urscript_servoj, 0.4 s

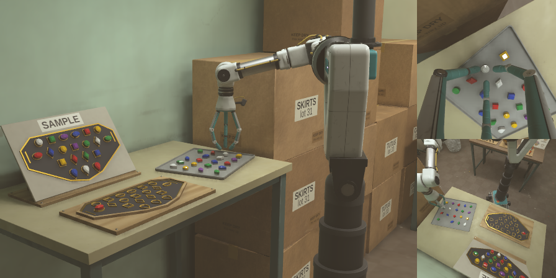R joints 73 92 -87 94 90 -75 -94, 392 -681 45, 0 0 -100, -9 100 0, 33, tips 0 -23 199, 20 11 199, -20 11 200. Torso joints 386. Base. Camera 156 1377 569, 14 -96 -23, -99 -15 0
servoj([1.2803, 1.6087, -1.5147, 1.6386, 1.5625, -1.3133, -1.6329])
rq_move(207)
set_thumb([0.000, -0.023, 0.199])
set_index([0.020, 0.011, 0.199])
set_middle([-0.020, 0.011, 0.200])
set_torso([0.386])
set_base([0.000, 0.000, 0.0000])

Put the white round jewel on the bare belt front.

servoj([1.2673, 1.6041, -1.5251, 1.6259, 1.5595, -1.2901, -1.6406])
rq_move(206)
set_middle([-0.021, 0.012, 0.200])
set_base([0.000, 0.000, -0.0001])
